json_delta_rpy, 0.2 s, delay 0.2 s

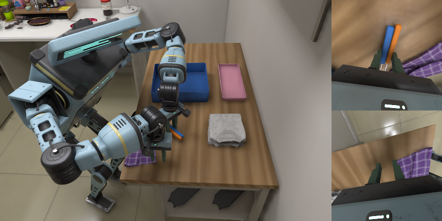R 542 -179 63, 1 0 -100, -94 -34 -1, 32. L 509 13 33, 0 0 -100, -43 -90 0, 28. Base. Camera 871 -722 874, -34 66 -67, 91 42 -5

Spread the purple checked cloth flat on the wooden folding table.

{"right": {"position": {"x": -9.8, "y": 5.5, "z": -1.8}}, "left": {"position": {"x": -32.0, "y": 25.3, "z": 2.4}, "grip": 0.00}}
